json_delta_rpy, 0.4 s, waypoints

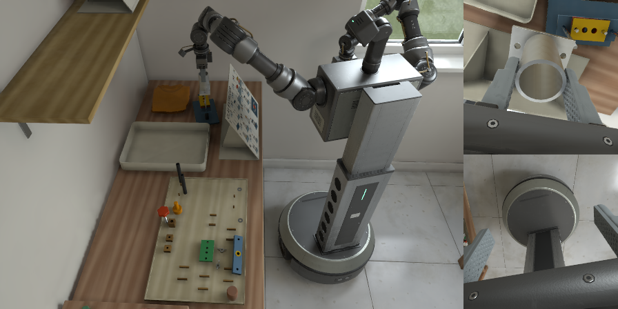R 377 -86 995, 0 0 -100, 0 -100 0, 110. L 385 605 1121, 0 0 -100, 98 -17 0, 47. Base. Camera -987 758 2063, 67 -13 -73, -22 -98 -2

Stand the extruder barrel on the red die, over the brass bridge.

{"right": {"position": {"x": 0.2, "y": -0.4, "z": -0.1}, "rotation": {"roll": 0.1, "pitch": 0.1, "yaw": 0.0}}, "left": {"position": {"x": 97.1, "y": -24.5, "z": 2.3}, "rotation": {"roll": -0.2, "pitch": -0.2, "yaw": 3.8}, "grip": 0.39}}
